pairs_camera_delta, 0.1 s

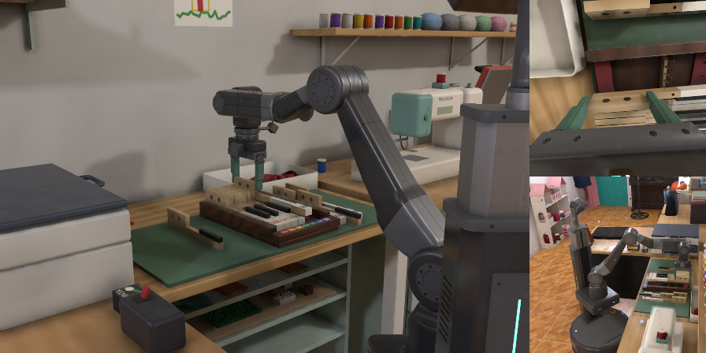R -49 15 1524, -1 97 24, 66 18 -73, 89. Base. Camera 469, 0 -97 -24

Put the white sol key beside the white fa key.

position x=+0 y=+5 z=+1 rotation rx=-0.1 ry=+0.0 rz=+0.0 grip=-13 | base forward=+0 left=+0 turn_left=+0.0
